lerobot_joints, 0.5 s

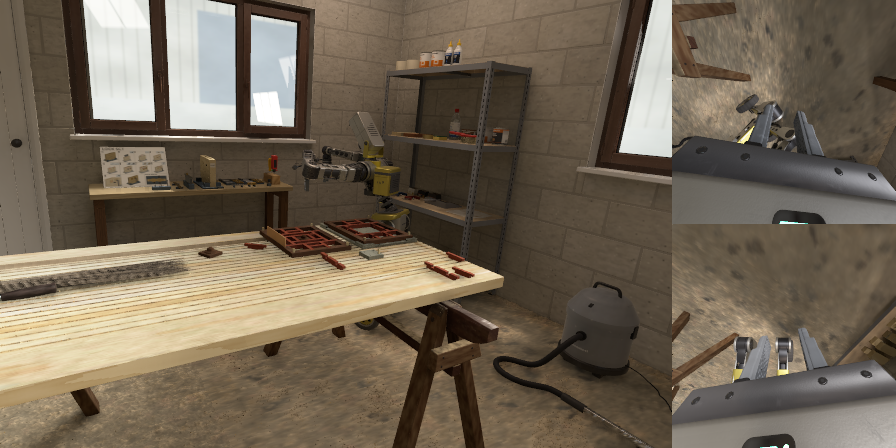R joints 95 32 -82 93 -85 101 49, 460 -119 857, 0 0 -100, 24 -97 0, 40. L joints 102 72 -85 125 -78 101 100, 338 281 858, 0 0 -100, 71 -71 0, 30. Torso joints 232. Base. Camera -1149 2356 1312, 50 -83 -25, -85 -53 6
{"right_j1.pos": 95.0, "right_j2.pos": 31.5, "right_j3.pos": -81.7, "right_j4.pos": 93.5, "right_j5.pos": -85.1, "right_j6.pos": 100.6, "right_j7.pos": 48.7, "right_grip.pos": 37, "left_j1.pos": 101.6, "left_j2.pos": 72.0, "left_j3.pos": -85.4, "left_j4.pos": 125.2, "left_j5.pos": -77.9, "left_j6.pos": 100.6, "left_j7.pos": 99.6, "left_grip.pos": 27, "t1.pos": 231.7, "forward.pos": 0.0, "left.pos": 0.0, "turn_left.pos": 0.0}

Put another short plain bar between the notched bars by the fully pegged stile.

{"right_j1.pos": 95.0, "right_j2.pos": 31.6, "right_j3.pos": -81.7, "right_j4.pos": 93.7, "right_j5.pos": -85.1, "right_j6.pos": 100.5, "right_j7.pos": 48.8, "right_grip.pos": 37, "left_j1.pos": 101.6, "left_j2.pos": 72.1, "left_j3.pos": -85.4, "left_j4.pos": 125.2, "left_j5.pos": -77.9, "left_j6.pos": 100.7, "left_j7.pos": 99.5, "left_grip.pos": 27, "t1.pos": 231.7, "forward.pos": 155.0, "left.pos": 20.0, "turn_left.pos": 15.3}
